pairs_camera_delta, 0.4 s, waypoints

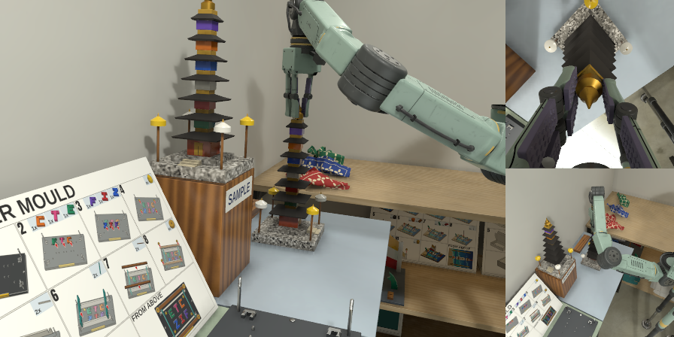R 114 -146 1151, -5 98 21, 87 -6 50, 25. Base. Camera 427, 5 -98 -21

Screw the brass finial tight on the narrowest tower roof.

position x=+0 y=+0 z=+0 grip=+15 | base forward=+0 left=+0 turn_left=+0.0
